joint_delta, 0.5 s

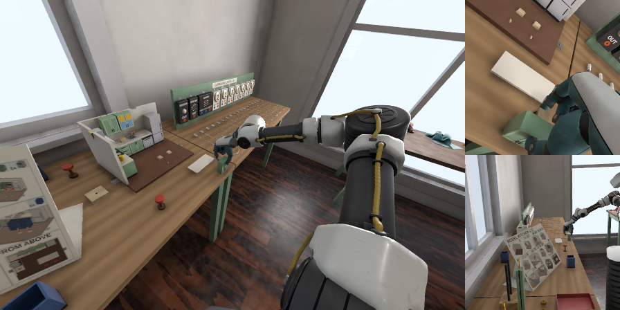R joints -10 111 108 95 -27 12, 522 -453 63, 0 0 -100, 98 22 0, 22, tips 15 20 125, 15 72 126, 6 43 74, -10 40 66, -21 39 60. Torso joints 199. Base. Head -45 30. Camera 145 -69 503, 51 -61 -61, -70 -71 13

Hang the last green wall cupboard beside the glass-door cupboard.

R544497501509456510484t501513497i502486496m500500495r500500495l501501496 B500500500
